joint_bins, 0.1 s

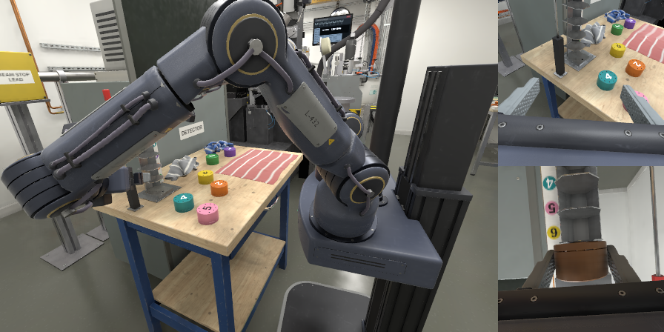R joints -27 49 18 71 82 -58 89, 680 43 1150, 90 -13 -41, 14 99 0, 66. L joints 28 34 -9 77 56 79 -120, 558 331 1033, 43 -81 -39, -88 -47 0, 110. Torso joints 503. Base. Camera 121 686 1247, 30 -88 -37, -95 -31 -3

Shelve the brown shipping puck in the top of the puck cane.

129 131 128 122 129 130 124 140 128 128 128 128 128 128 128 255 128 128 128 128
